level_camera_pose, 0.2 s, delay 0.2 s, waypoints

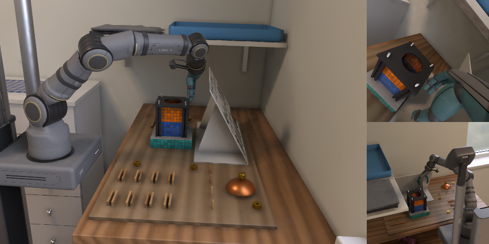R 38 322 1159, 0 100 -7, 4 7 100, 42, tips 13 12 105, 20 66 105, 5 67 105. Base. Camera 1344, 1 34 94, 100 -3 0
R509581540500600493504507600042t500500500i500500500m500500500 B500500500

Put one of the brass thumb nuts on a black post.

R509581540500600492504508600042 B510481499
